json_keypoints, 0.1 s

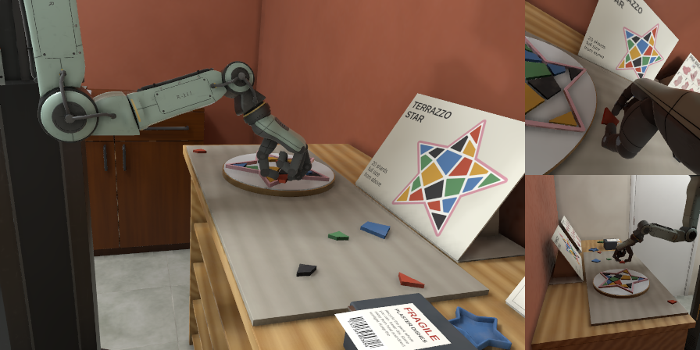R 320 399 65, 0 0 -100, 84 55 0, 9, tips 23 35 129, 24 74 131, 8 54 76, -13 52 67. Base. Camera 854 -368 409, -58 74 -34, 77 63 7
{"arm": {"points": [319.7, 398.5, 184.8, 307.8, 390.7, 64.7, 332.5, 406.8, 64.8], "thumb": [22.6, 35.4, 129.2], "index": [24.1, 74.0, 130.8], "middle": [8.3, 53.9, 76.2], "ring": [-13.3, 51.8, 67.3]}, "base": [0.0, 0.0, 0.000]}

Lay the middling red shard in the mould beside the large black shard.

{"arm": {"points": [285.8, 436.5, 181.3, 276.8, 432.4, 61.3, 294.9, 440.9, 61.3], "thumb": [23.1, 39.9, 127.1], "index": [24.9, 69.0, 128.8], "middle": [8.3, 53.9, 76.3], "ring": [-13.3, 51.4, 67.5]}}
